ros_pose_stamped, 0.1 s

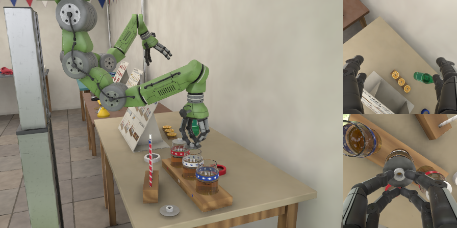R 455 -377 167, -1 0 -100, -58 81 0, 17, tips 19 -17 147, 18 16 147, -18 6 146, -18 -6 146. L 551 381 415, 51 13 -85, 63 -73 26, 126, tips 18 74 147, 18 -74 147, -18 -74 147, -18 74 147. Base. Camera 34 -1336 543, 31 92 -25, 94 -33 -1
right_pose: {position: {x: 0.4548, y: -0.3773, z: 0.1667}, orientation: {x: 0.304, y: -0.953, z: -0.001, w: 0.003}}
right_gripper: {position: 0.0165}
right_thumb: {thumb_x: 0.0186, thumb_y: -0.0167, thumb_z: 0.1468}
right_index: {index_x: 0.0184, index_y: 0.0158, index_z: 0.1466}
right_middle: {middle_x: -0.0184, middle_y: 0.0064, middle_z: 0.1462}
right_ring: {ring_x: -0.0184, ring_y: -0.0062, ring_z: 0.1457}
left_pose: {position: {x: 0.5506, y: 0.3813, z: 0.4153}, orientation: {x: 0.890, y: 0.363, z: 0.273, w: 0.037}}
left_gripper: {position: 0.1261}
left_thumb: {thumb_x: 0.0184, thumb_y: 0.0740, thumb_z: 0.1466}
left_index: {index_x: 0.0184, index_y: -0.0740, index_z: 0.1466}
left_middle: {middle_x: -0.0184, middle_y: -0.0741, middle_z: 0.1465}
left_ring: {ring_x: -0.0184, ring_y: 0.0740, ring_z: 0.1466}
base: {forward: 0.0000, left: 0.0000, turn_left: 0.000}

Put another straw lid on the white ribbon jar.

right_pose: {position: {x: 0.4550, y: -0.3776, z: 0.1529}, orientation: {x: 0.304, y: -0.953, z: 0.000, w: 0.002}}
right_gripper: {position: 0.0016}
right_thumb: {thumb_x: 0.0186, thumb_y: -0.0124, thumb_z: 0.1454}
right_index: {index_x: 0.0184, index_y: 0.0100, index_z: 0.1451}
right_middle: {middle_x: -0.0184, middle_y: 0.0018, middle_z: 0.1445}
right_ring: {ring_x: -0.0184, ring_y: -0.0025, ring_z: 0.1442}
left_pose: {position: {x: 0.5511, y: 0.3813, z: 0.4151}, orientation: {x: 0.890, y: 0.363, z: 0.273, w: 0.037}}
base: {forward: 0.0001, left: 0.0000, turn_left: 0.000}
